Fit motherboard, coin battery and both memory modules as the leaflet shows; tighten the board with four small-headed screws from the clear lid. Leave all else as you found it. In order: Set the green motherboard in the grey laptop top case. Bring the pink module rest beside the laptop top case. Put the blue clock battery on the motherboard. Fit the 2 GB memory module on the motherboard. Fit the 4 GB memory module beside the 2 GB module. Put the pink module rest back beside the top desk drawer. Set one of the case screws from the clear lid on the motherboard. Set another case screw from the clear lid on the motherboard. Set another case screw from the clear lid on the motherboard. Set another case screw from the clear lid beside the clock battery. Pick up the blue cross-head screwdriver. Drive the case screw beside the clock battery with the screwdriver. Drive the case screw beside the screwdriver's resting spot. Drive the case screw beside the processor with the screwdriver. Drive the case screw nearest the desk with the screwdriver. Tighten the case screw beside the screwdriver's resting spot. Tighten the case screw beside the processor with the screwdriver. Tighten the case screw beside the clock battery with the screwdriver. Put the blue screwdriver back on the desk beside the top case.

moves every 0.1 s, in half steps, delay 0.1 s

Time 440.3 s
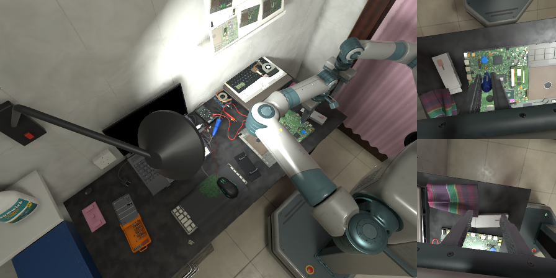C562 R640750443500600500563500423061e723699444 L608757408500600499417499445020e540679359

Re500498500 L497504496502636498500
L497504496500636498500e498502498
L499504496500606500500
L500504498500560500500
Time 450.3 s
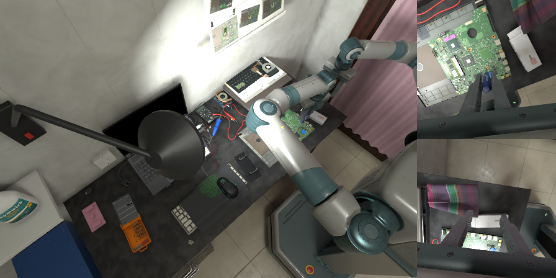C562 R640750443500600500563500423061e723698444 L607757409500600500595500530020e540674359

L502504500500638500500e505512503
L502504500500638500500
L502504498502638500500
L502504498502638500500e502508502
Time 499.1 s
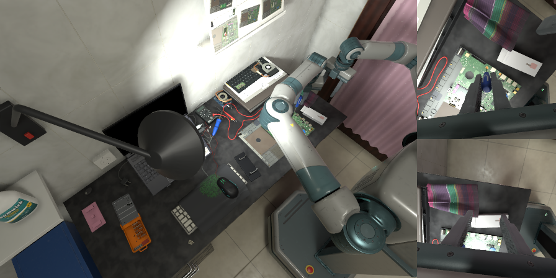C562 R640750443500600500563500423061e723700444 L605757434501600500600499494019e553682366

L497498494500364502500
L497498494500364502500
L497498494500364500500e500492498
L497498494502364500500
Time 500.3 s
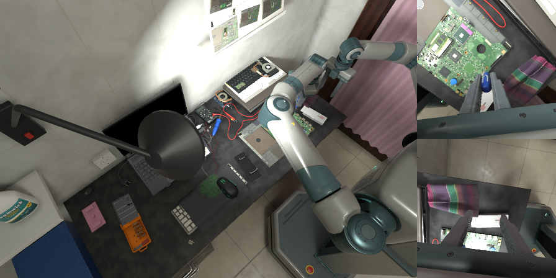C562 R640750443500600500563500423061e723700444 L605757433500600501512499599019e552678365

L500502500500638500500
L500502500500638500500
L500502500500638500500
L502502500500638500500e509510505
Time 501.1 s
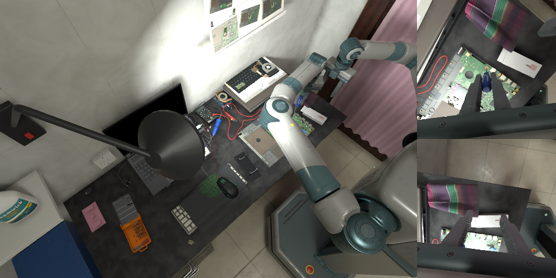C562 R640750443500600500563500423061e723700444 L605758434501600500597499476019e553682366

L504502497500638500500
L503502495500638500500
L503502495502638500500e507510505
L501502496500638500500
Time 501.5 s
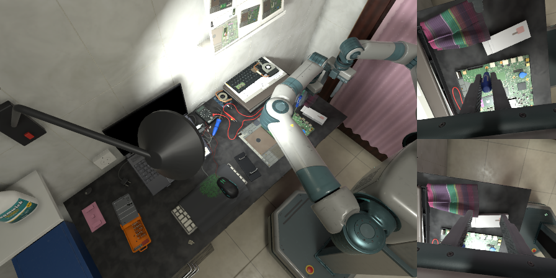C562 R640750443500600500563500423061e723700444 L606758433500600499546499411019e554683366

L501502494500638500500
L501502494500638500500e502506500
L501502494500638500500
L499502494500638500500
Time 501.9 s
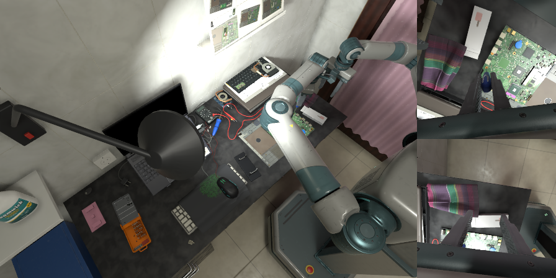C562 R640750443500600500563500423061e723700444 L606758433500600499464499407019e554684366

L499502494500640500500e502508502
L497502494500640498500
L497502494500638498500
L497502494500636500500e500508500
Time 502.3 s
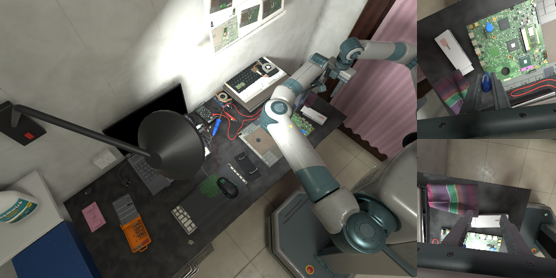C562 R640750443500600500563500423061e723700444 L606758432500600500406500467019e553685366

L497502494500608500500
L499502496500564500500
hold
hold
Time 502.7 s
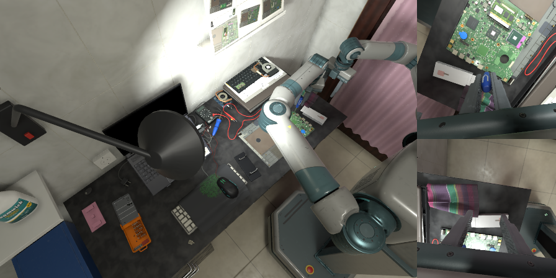C562 R640750443500600500563500423061e723700444 L605758432500600500403499523019e552685366

hold
L499502496500494500500
L500500498500454500500
Re498502500 L502498498500408500500e509496503
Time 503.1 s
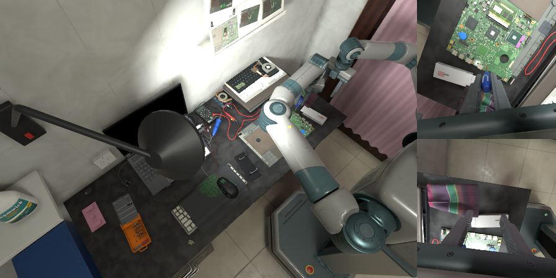C562 R640750443500600500563500423061e723700444 L606758432499600500402499521019e552685366

L502498500500378500500
L502498500500368500500
L502498500500366500500e511498506
L502498500500364500500
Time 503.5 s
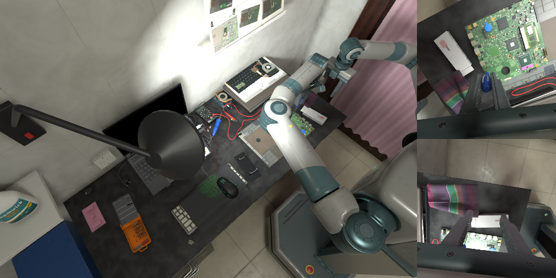C562 R640750443500600500563500423061e723700444 L606758433500600499413500450019e553685366

L500498500500364500500
L500498500500364500500e507500503
L498498500500364502500
L498498500500364502500
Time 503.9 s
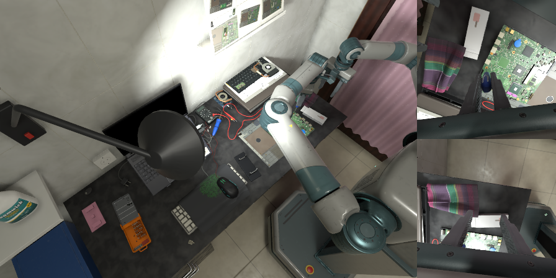C562 R640750443500600500563500423061e723700444 L606758433501600499480499402019e553684366

L498498500500364502500e506494501
L498498500500364500500
L496498501500364500500
L496498499502364500500e500496502
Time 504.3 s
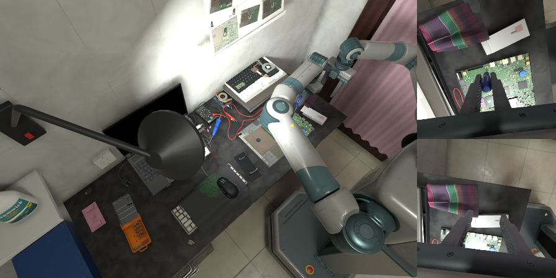C562 R640750443500600500563500423061e723701444 L606758434501600499561499420019e554683366

L495498497502364502500
L495498497502364502500
L497498496500364500500e502492500
L497498496500364500500
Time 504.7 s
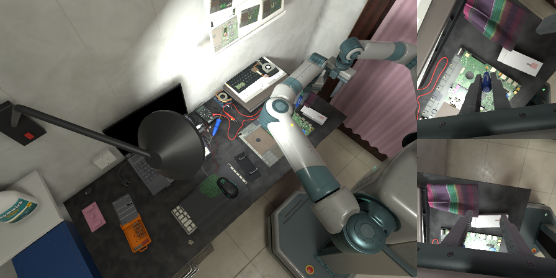C562 R640750443500600500563500423061e723701444 L605758433500600500600500493019e553682366

L497498494500364500500
L499498494500364500500
L499498494500364500500e502492500
L499498494500364500500
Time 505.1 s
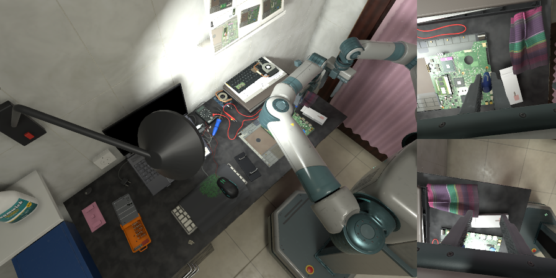C562 R640750444500600500563500423061e723701444 L605758433500600500571500570019e552681366

L499498494500364500500
L501498494500364500500e507490503
L501498494500370500500
L501500494500440500500
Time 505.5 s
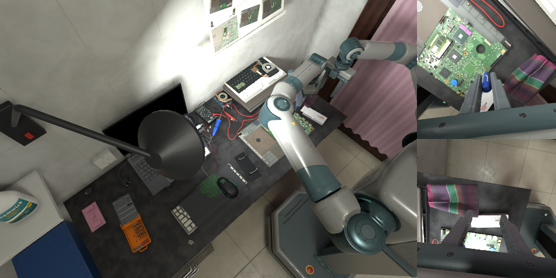C562 R640750443500600500563500423061e723701444 L605758433500600500494500600019e553678366

L499502496500532500500
L498502498500602500500
L498502500500630500500e502516502
L498502500500636500500
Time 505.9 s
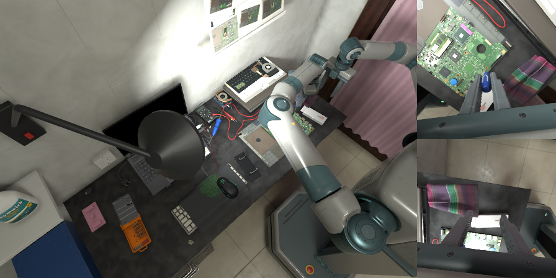C562 R640750443500600500563500423061e723700444 L605758433500600501512499599019e552679365

L500502500500638500500
L500502500500638500500e507514505
L502502500500638500500
L502502500500638500500
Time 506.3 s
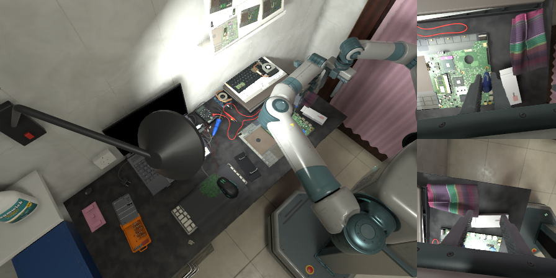C562 R640750443500600500563500423061e723701444 L605758433501600501583499556019e552681366

L502502500500638500500e509514505
L502502500500638500500
L504502497500638500500
L504502497500638500500e511510506
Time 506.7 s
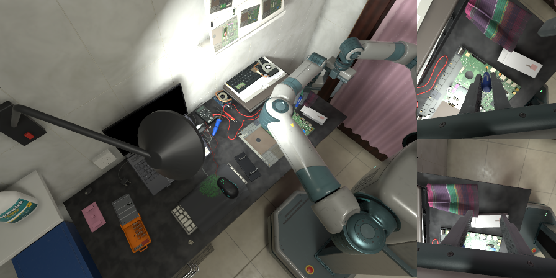C562 R640750443500600500563500423061e723700444 L605758434501600500597499475019e553682366

L504502497500638500500
L503502495500638500500
Re496502501 L503502495500638500500e504510501
L503502493500638500500
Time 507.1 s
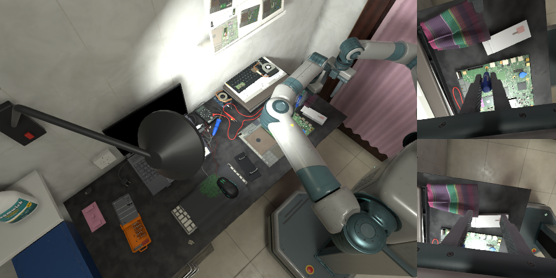C562 R640750443500600500563500423061e723700444 L606758434500600499545499411019e554683366

L501502494500638498500
Re498504500 L501502494500638498500e502508500
L501502494500638498500
L501502494500638500500
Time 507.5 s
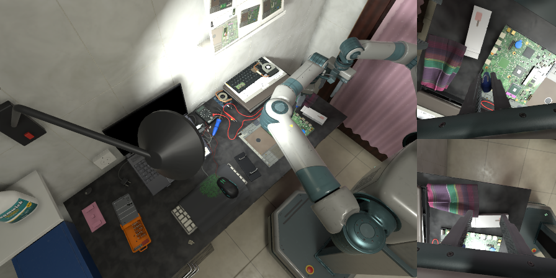C562 R640750443500600500563500423061e723700444 L606758433500600499463499407019e553684366

L499502494500638500500e502506502
L499502494500638498500
L497502494500638498500
L497502494500638498500e500510502
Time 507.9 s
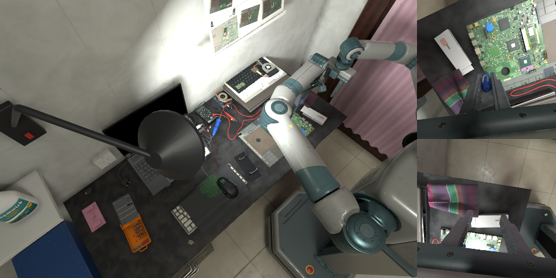C562 R640750443500600500563500423061e723700444 L606758433499600500406499466019e553684366

L497502494500608500500
L499502496500564500500
hold
hold
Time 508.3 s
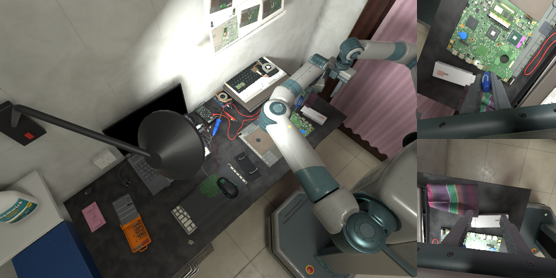C562 R640750443500600500563500423061e723700444 L605758432499600501403499524019e552685366

hold
L499502496500492500500
L502500498500454500500
Re496502501 L502498498500408498500e509498503
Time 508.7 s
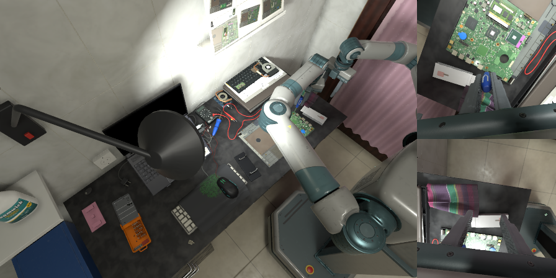C562 R640750443500600500563500423061e723700444 L605758432499600501402499521019e552685366

L502498500500378498500
L502498500500368500500
L502498500500366500500e511502506
L502498500500364500500
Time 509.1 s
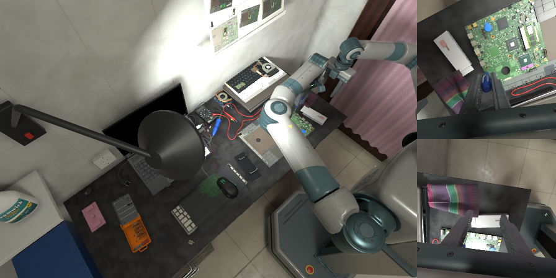C562 R640750443500600500563500423061e723700444 L606758433500600500413499450019e553685366

Re498500500 L500498500500364500500e507496503
L500498500500364500500
L500498500500364500500
L498498500500364500500e504498501
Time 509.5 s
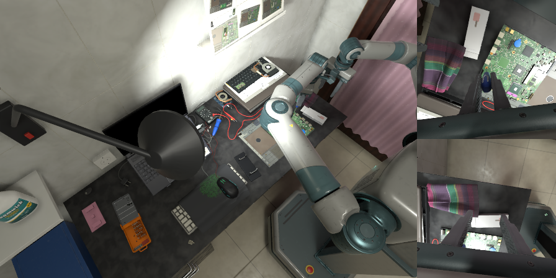C562 R640750443500600500563500423061e723700444 L606758433500600499480499402019e553684366

L498498500500364500500
L496498501500364500500
L496498499500364502500e502496500
L496498499500364502500
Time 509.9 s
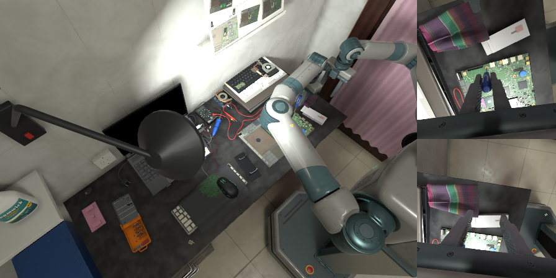C562 R640750444500600500563500423061e723701444 L605758434501600499560499420019e554683366

L495498497500364502500
L497498496502364500500e498494498
L497498496502364500500
L497498496500364500500
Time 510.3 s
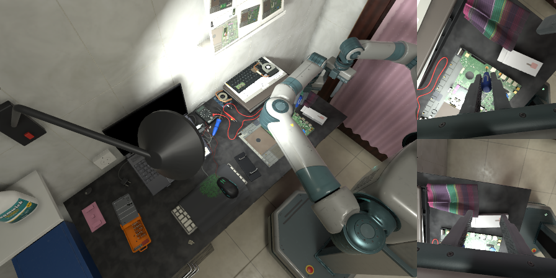C562 R640750443500600500563500423061e723700444 L605758434501600500600499493019e553682366

L497498496500364500500e502492500
L497498494500364500500
L499498494500364502500
L499498494500364502500e504490499
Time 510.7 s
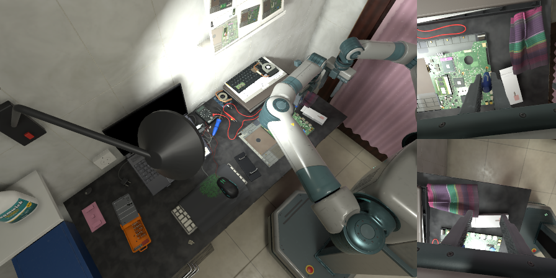C562 R640750444500600500563500423061e723700444 L605758433500600500571499570019e553680366

L499498494500364500500
L501498494500364500500
L501498494500370500500e504488499
L501500494500440500500
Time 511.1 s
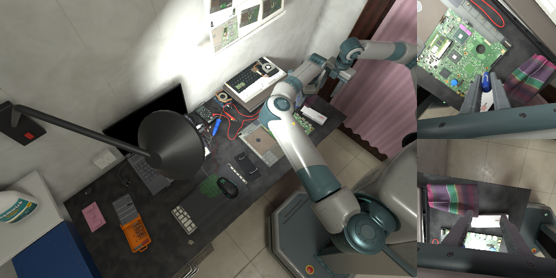C562 R640750443500600500563500423061e723700444 L605758433500600500494500600019e553679366

L499502496500532500500
L500502498500602500500
L498502500500630500500e505518505
L498502500500636500500
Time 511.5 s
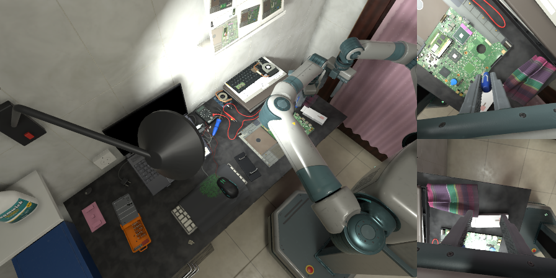C562 R640750443500600500563500423061e723700444 L605758433500600501512499599019e553678366

L500502500500638500500
L500502500500638500500e507518505
L500502500500638500500
L502502500500638500500
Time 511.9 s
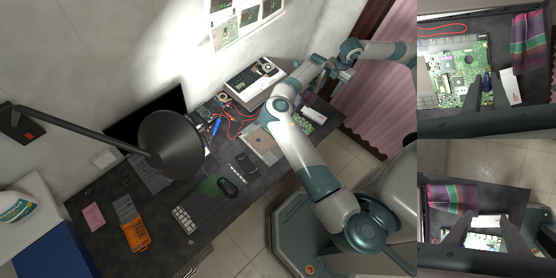C562 R640750443500600500563500423061e723700444 L605758433500600500583499556019e552680366

L502502500500638500500e509514505
L502502500500638500500
L502502498500638500500e509508505
L504502497500638500500
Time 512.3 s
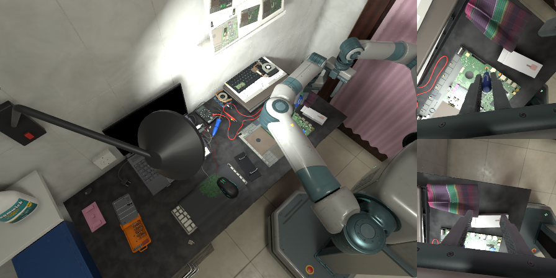C562 R640750443500600500563500423061e723700444 L605758434501600500597499475019e553682366

L504502497500638500500
L503502495500638500500e509510505
L503502495500638500500
L501502494502638500500
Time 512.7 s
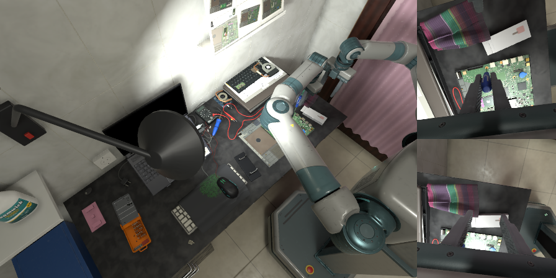C562 R640750443500600500563500423061e723700444 L606758434500600499545499411019e554683366

L501502494500638500500e502506500
L501502494500638498500
L499502494500638500500
L499502494500638500500e500510500
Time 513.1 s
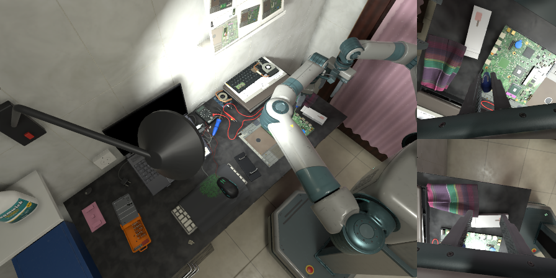C562 R640750443500600500563500423061e723701444 L606758433500600499463499407019e554684366

L499502494500638500500
L497502494500638498500e498504498
L497502494500638498500
L497502494500638500500
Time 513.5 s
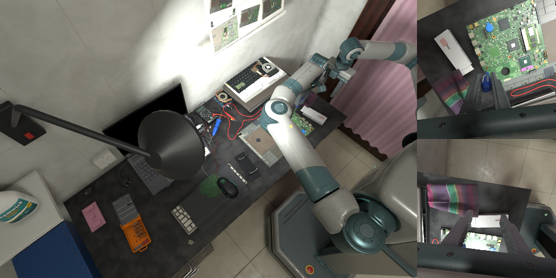C562 R640750443500600500563500423061e723700444 L606758432500600500406500466019e553685366

L497502496500610500500
L499502496500564500500
hold
hold
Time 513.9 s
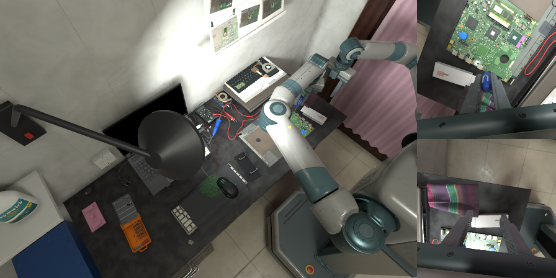C562 R640750443500600500563500423061e723701444 L605758432499600500403499524019e552685366

hold
L500496498
L500492498
L499488496500498500500
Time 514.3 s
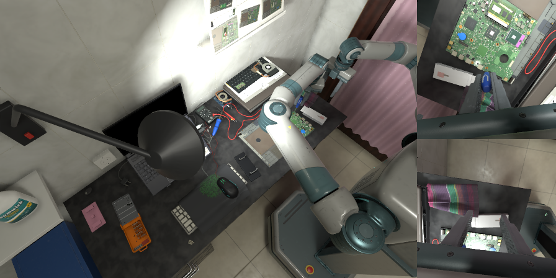C562 R640750443500600500563500423061e723701444 L605758432499600500403499525019e552685366

L499484496500490500500e502488500
L497482494500472500500e502488502
Re498502500 L495482493500452500500e498488502
L492484491500432500500e493492495
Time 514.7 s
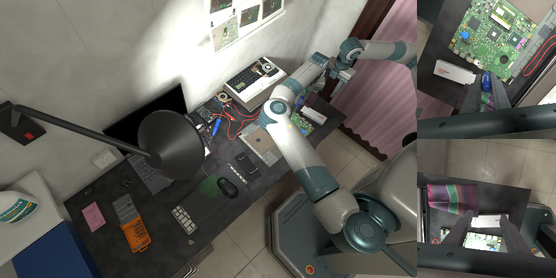C562 R640750443500600500563500423061e723700444 L605755432499600500401499515019e552684366

L490486490500418500500e496492499
L488486490500408500500e493492497
L490488488500404500500e491494495
L492488487500404500500e493494497
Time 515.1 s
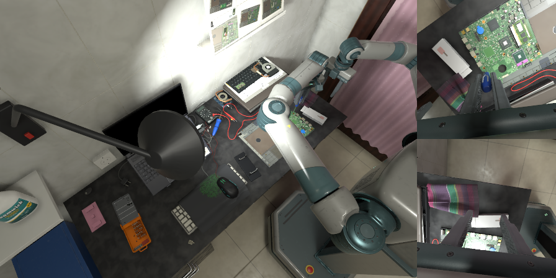C562 R640750444500600500563500423061e723701444 L603753431500600500407499464019e550682365

L492488487500404500500e493492497
L490488488500404500500e491492495
L488488488500404500500e489492494
L490490488500406500500e493492497
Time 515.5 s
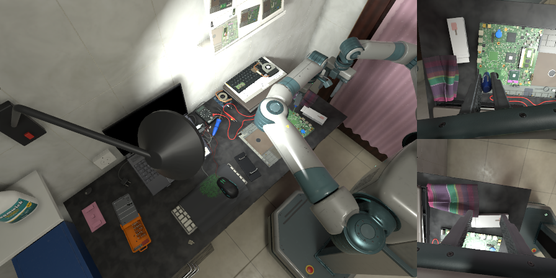C562 R640750443500600500563500423061e723700444 L602751429500600500444500417019e548680364

L490490490500406500500e496492499
L492488489500404500500e493488495
L490488490500404500500
L490488488500404500500
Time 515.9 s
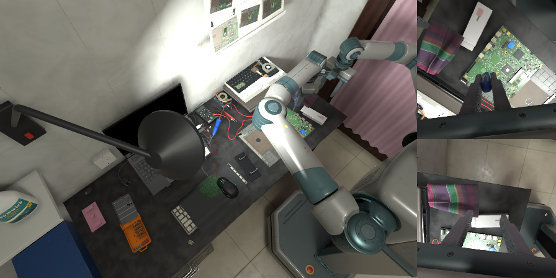C562 R640750443500600500563500423061e723700444 L600750428500600500500500400019e546677362

L490488488500404500500
L490488490500404500500
L492490489500406500500e495488497
L490494490500406500500e495488497
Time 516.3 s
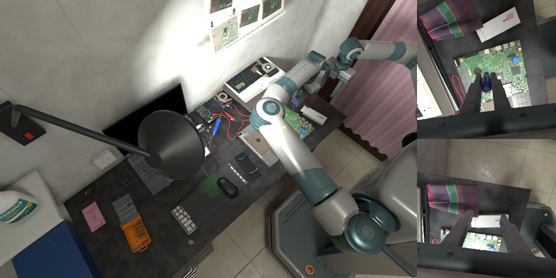C562 R640750443500600500563500423061e723701444 L598748426500600500556500417019e543676361

L490498488500404500500e493488495
L490500488500404500500e491494493
L490500488500404500500e493494495
L490500488500404500500e493494495
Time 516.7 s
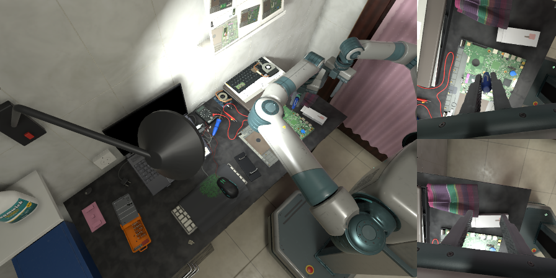C562 R640750443500600500563500423061e723700444 L597748424500600500593500463019e542673359

L490500490500404500500e495492497
L490500490500404500500e495492497
L490500488500404500500e493494495
L490500488500404500500e493490493
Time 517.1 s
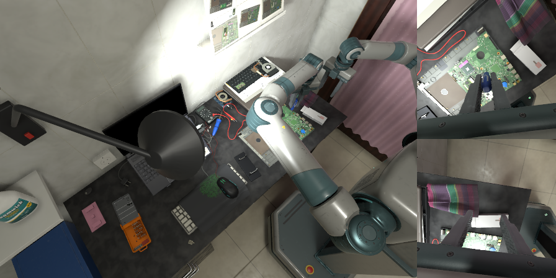C562 R640750443500600500563500423061e723700444 L595749423500600500597500523019e540671358

L490500488500406500500
L490502490500406500500
L490502490500404500500
L490500490502404500500e495488495
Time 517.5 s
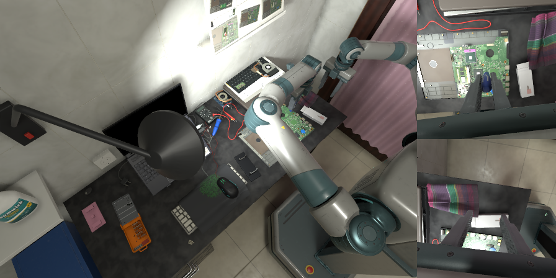C562 R640750443500600500563500423061e723701444 L593749421500600500568500573019e538669357

L490500488502404500500e495486495
L490500488500406500500e497484494
L492500489500410500500
L492500491500426500500
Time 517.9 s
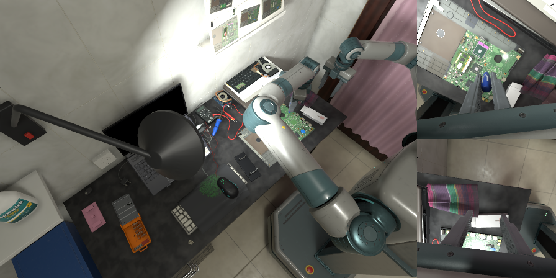C562 R640750443500600500563500423061e723700444 L591750420500600500515500599019e537666355

L495500493500444500500
L497498492500468500500
hold
L499498496502496500500
